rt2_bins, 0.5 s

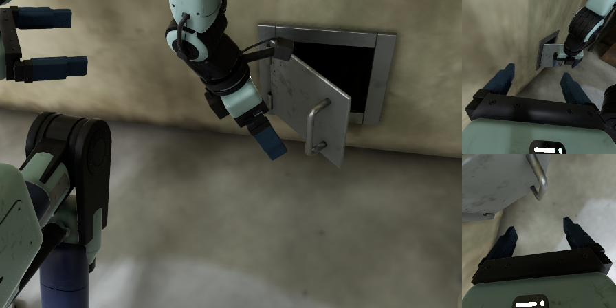R 347 -323 218, 7 -37 -93, -87 -48 13, 94. L 340 -47 377, 52 -79 -33, -85 -53 -5, 94. Camera -224 -434 924, 58 17 -80, 19 -98 -7

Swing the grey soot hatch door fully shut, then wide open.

0 130 110 127 113 110 132 84 128 149 133 128 128 128 0
